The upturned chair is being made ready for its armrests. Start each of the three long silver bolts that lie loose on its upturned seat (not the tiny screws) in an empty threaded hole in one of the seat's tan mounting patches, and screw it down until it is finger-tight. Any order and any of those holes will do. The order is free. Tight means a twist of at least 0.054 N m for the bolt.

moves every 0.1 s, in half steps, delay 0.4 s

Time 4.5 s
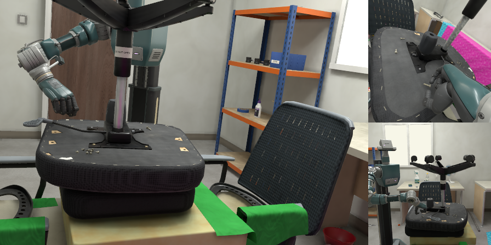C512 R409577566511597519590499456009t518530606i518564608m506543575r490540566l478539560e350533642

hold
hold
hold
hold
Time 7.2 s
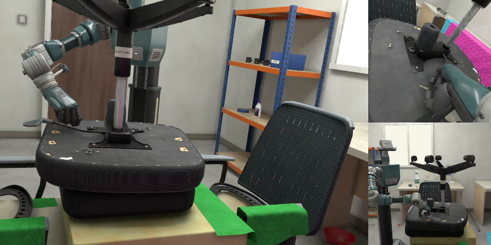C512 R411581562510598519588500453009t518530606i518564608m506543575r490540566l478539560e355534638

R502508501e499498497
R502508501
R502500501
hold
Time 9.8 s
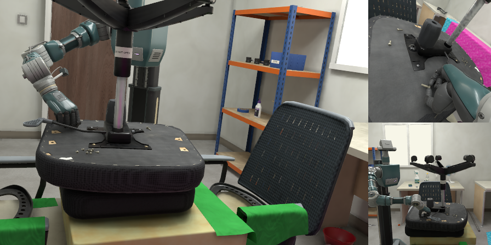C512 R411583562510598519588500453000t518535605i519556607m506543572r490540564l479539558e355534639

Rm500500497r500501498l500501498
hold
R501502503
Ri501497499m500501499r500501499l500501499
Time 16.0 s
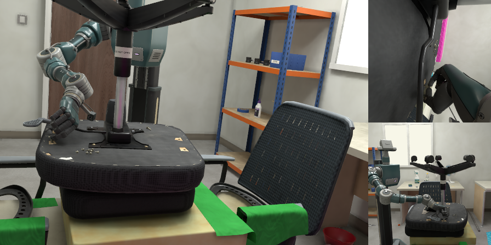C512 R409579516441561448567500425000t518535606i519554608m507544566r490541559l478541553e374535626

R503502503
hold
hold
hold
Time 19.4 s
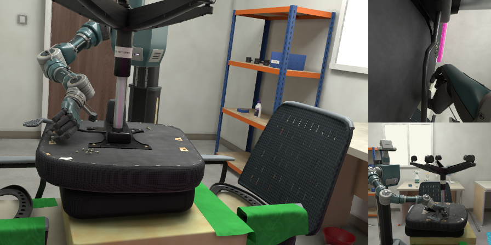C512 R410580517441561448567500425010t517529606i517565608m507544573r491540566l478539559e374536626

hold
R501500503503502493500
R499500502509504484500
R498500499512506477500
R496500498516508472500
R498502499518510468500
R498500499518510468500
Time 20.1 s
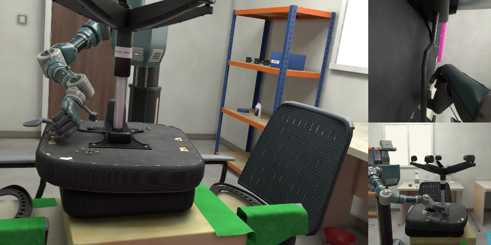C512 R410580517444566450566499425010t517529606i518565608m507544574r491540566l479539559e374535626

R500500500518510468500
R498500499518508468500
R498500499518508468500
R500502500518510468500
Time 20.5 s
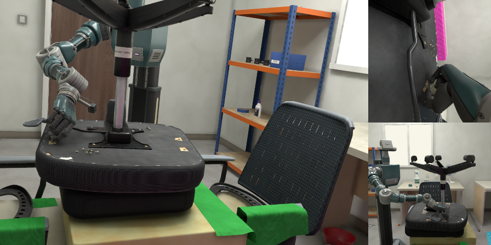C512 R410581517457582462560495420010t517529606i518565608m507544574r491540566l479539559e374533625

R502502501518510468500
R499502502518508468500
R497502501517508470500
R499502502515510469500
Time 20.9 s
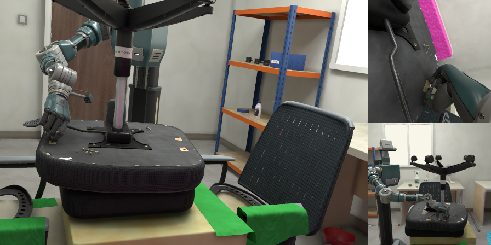C512 R410582517475594475553492416010t517529606i518565608m507544574r491540566l479539559e374532624

R501502503513508475500
R501502503510506482500
hold
hold
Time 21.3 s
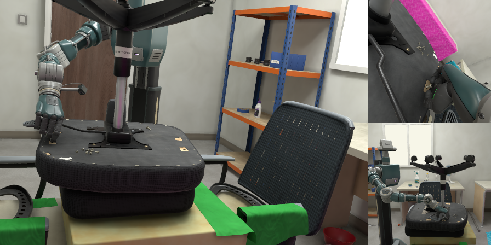C512 R411583517496599487546491412010t517529606i518565608m507544574r491540566l479539559e376531623

R501498503500500500500
hold
hold
R502500501
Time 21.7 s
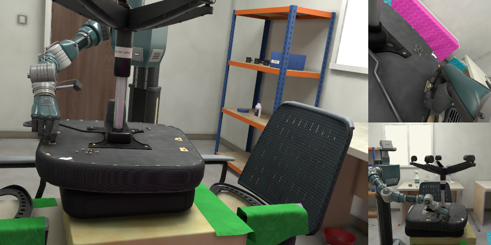C512 R411583518503600492543491410010t517529606i518565608m507544574r491540566l479539559e377531623

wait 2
R506492502
R507486503
R507486503
hold
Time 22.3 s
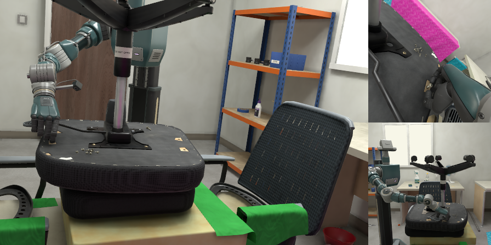C512 R411583517504600492543491410010t517529606i518565608m507544574r491540566l479539559e377531623

hold
hold
hold
hold
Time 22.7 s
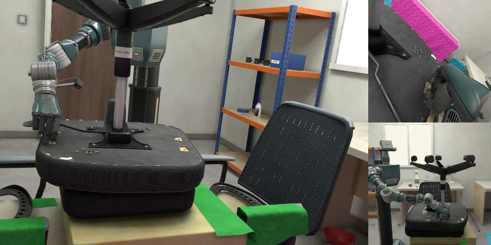C512 R412581518504600492543491410010t517529606i518565608m507544574r491540566l479539559e377531622

R504498502
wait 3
Rt500505500i500495500
hold
Ri500495500
Ri501495500
Rt500498500i501495500
Rt500496500i501495500
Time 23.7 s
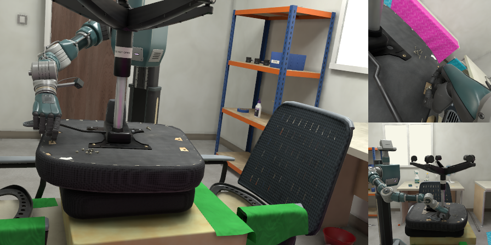C512 R412581518504600492543491410005t517533606i518561608m507544574r491540566l479539559e377531622

Ri500495500
Rt500502499i500498499r500500499
Rt500505499i500498498m500500497r500500497l500500497
hold
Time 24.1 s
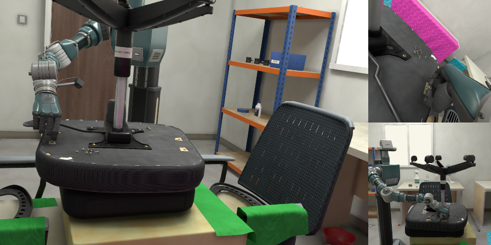C512 R412581517504600492543491410004t517531606i519556608m507544574r491540566l479539559e377531622

Rm500500497r500500497
Ri500497499m500500497r499500497l501501498
Rm500500497
Rm500500497r500501498l500501498
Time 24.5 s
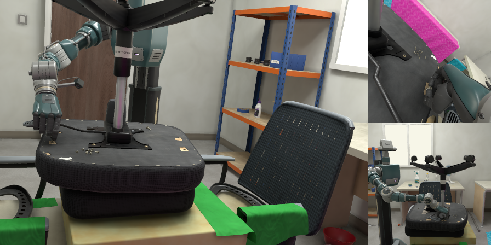C512 R412581517504600492543491410001t517534606i519555608m507544572r491540564l479539557e377531622

Ri501497498
Rr500501499
hold
Rt500502499
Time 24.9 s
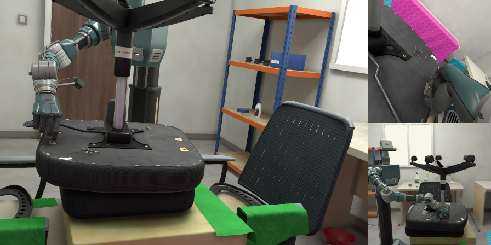C512 R412581518504600492543491410000t517534606i519555608m507544567r490541560l478540554e377531622

Rm500500499r500501499
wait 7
Ri500500499m500500501r500500501l500500501
Rt500498500i500504500m500500502r500500502l500500502
Rt499498500i501504500m500500503r500500503
Rt497498500i504503500m500500503l500500502
Rt494500500i506500500m500500503r500499502l501500502
Rt492501500i507497500r500499502
Rt494502500m500500502l500500502
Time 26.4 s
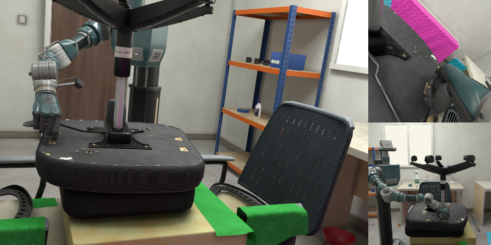C512 R412581518504600492543491410003t517533606i519558608m507544568r490542561l478540556e377531622

Rt498503500i501496500
Rt502505499i497494499r500500501
Rt505506498i496493498m500500501
Rt505504499
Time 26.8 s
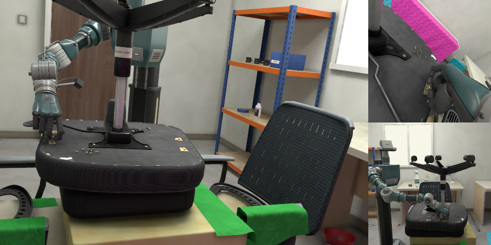C512 R412581518504600492543491410002t509534606i527557608m507544572r490541564l478540558e377531622

Ri498497499r500500501
Rt504503499l501500501
Ri497498498
Rt505503498i496498498m500500501
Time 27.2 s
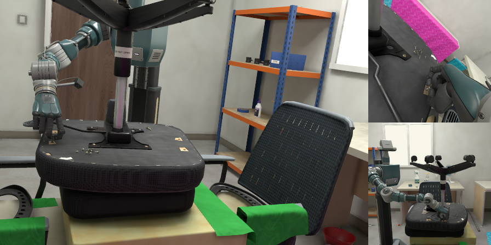C512 R412581518504600492543491410000t512537606i525552608m507544573r490541565l478540559e377531622

Rt506503498
Rt506503498i497497498
Rt505504498
Rt504504498
Rt502499500i500501500
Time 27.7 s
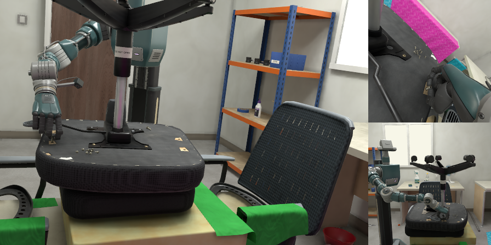C512 R412581518504600492543491410000t514536606i521554608m507544573r490541565l479540560e377531622

Rt502498500i499504500
Ri499505500
Rt498499499i501503499
Rt494500500i505501500
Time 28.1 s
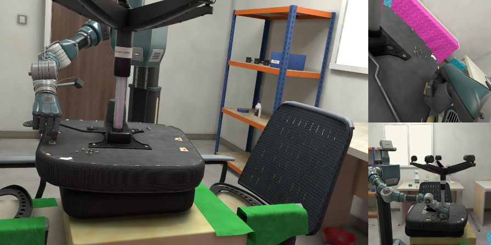C512 R412581518504600492543491410000t518534606i519555608m507544574r490541565l479540560e377531622

Rt491501500i509498500
Rt491502500i508497500
Rt496502500i504496500
Rt501504499i499494499
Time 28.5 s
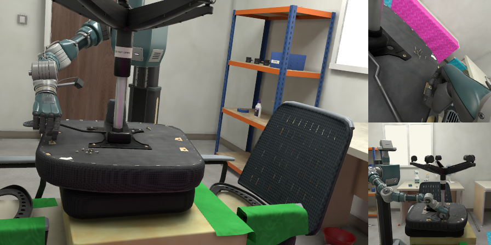C512 R412581518504600492543491410004t518533606i519559608m507544574r490541565l479540560e377531622

Rt504506499i496493498
Rt505505499i496495498r500500501
hold
Ri498498499
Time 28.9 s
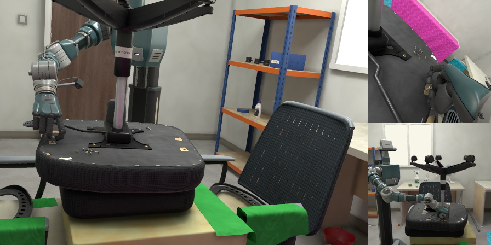C512 R412581518504600492543491410000t509535606i528556608m507544574r490541565l479540560e377531622

Rt504503499i497498499
Rt505503498
Ri497498498
Rt505503498i497497498
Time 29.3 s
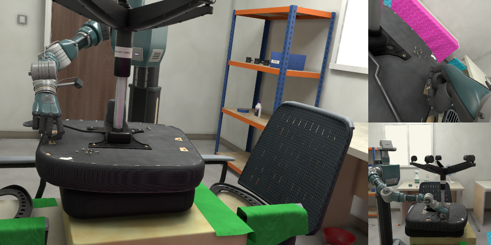C512 R412581518504600492543491410000t512537606i524553607m507544574r490541566l479540560e377531622

Rt505504498
Rt505504498
Rt503500500i499500500
Rt502499500i499503500
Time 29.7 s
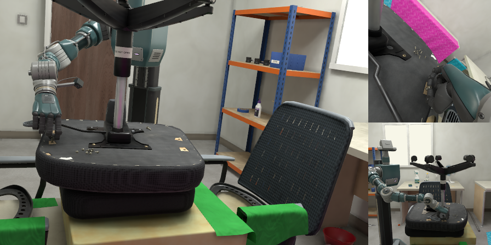C512 R412581518504600492543491410000t515535606i521554608m507544574r490541566l479540560e377531622

Rt502498499i500505499
Rt500498499
Rt496499500i504502500
Rt492500500i507499500
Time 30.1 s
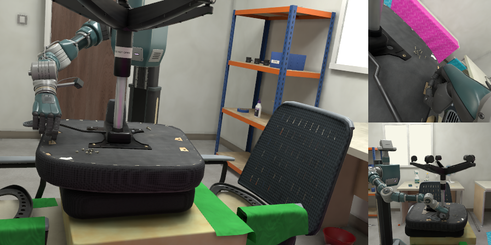C512 R412581518504600492543491410001t518534607i518556609m507544574r490541566l479540560e377531622

Rt490502500i508497500
Rt493503500i505496500
Rt498504500i500495500
Rt503505499i497494499
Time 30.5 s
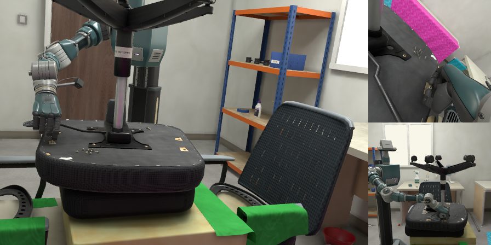C512 R412581518504600492543491410004t515533606i522560608m507544574r490541566l479540560e377531622

Rt505506499i496494498
Rt505504499
hold
Rt504503498i498498498
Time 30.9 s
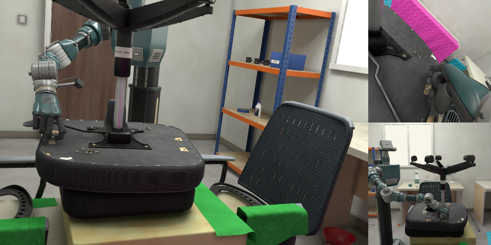C512 R412581518504600492543491410000t509536606i526555608m507544574r490541566l479540560e377531622

Rt504503498i497498498
Rt505503498
Rt506503498i497497498
Rt506503498
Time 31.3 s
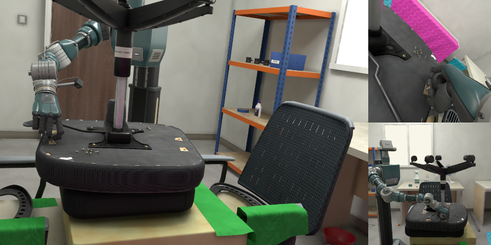C512 R412581518504600492543491410000t512537606i524553608m507544574r490541566l479540560e377531622

hold
Rt504504498
Rt502503499i500498499
Rt502500499i499502500
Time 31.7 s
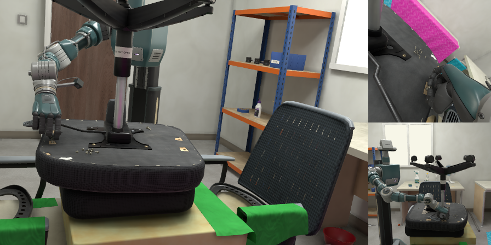C512 R412581518504600492543491410000t515535606i520555608m507544574r490541566l479540560e377531622

Rt502498499i499505500
hold
Rt500498500
Rt498499500
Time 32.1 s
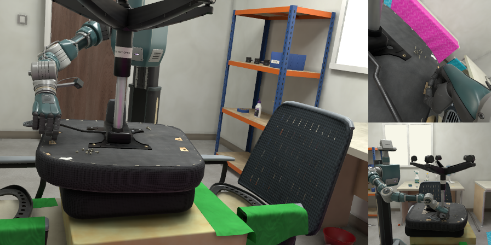C512 R412581518504600492543491410000t518535606i519555608m507544574r490541566l479540560e377531622

Ri501500500
Rt501500500i500501500
Rt500500501
Rt499499501i499502500m499500501r500499500l500499500
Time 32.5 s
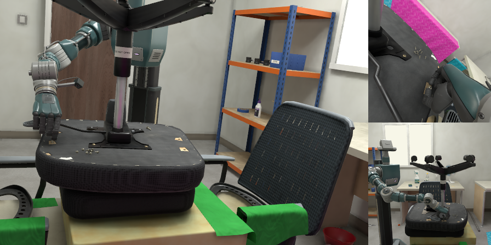C512 R412581518504600492543491410005t520532605i518560608m507544574r490541566l479540560e377531622

hold
hold
R501500503
hold
R500500504
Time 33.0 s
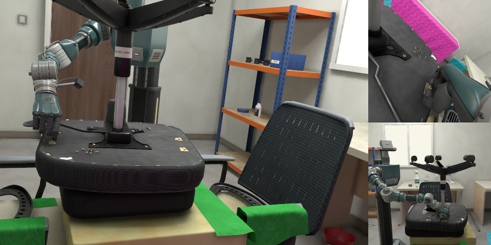C512 R412581518504600492543491410006t518532606i518561608m506544574r490540566l479540560e377531622

hold
R501500503
hold
hold
Rt500504500i501495500
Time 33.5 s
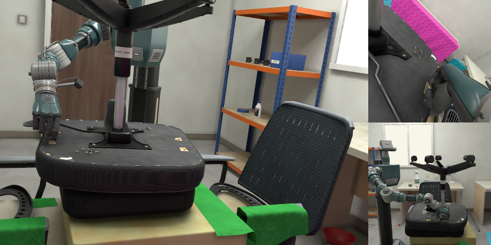C512 R412581518504600492543491410007t518531606i518562608m506544574r490540566l479539560e376531623

Rt500505500
Ri500495500
Rt500503500i500495500
Rt500498499i500499499
Rt500500498i500497497m500500498r500501498l500500498
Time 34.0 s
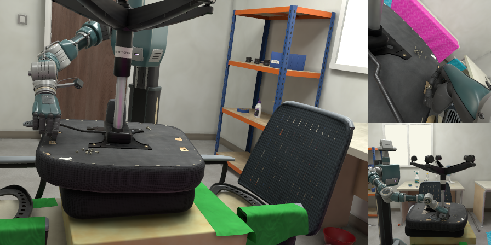C512 R412582518504600492543491410001t518535606i519558608m506544574r490540566l479539560e377531623

Rm500500497r500500497
Rt501502499i501496498l501500497
Rt500502500m500500497r500500497
Rm500500497r500500497l500500498
Ri500497499m500500497r500500497l500500498
Rm500500497r500501498l500500498
Rm500500497l500501498
